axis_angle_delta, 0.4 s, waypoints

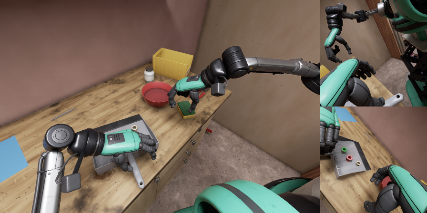R 425 143 178, 0 -1 -100, 62 78 -1, 48, tips 15 15 124, 24 78 125, 6 78 125, -10 40 66, -21 39 60. L 278 315 121, -13 -35 -93, -19 93 -32, 61, tips 15 -9 124, 21 -84 126, 4 -85 125, -13 -85 121, -27 -87 109. Camera 91 331 539, 68 -22 -70, -24 -97 6

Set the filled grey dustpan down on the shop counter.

done
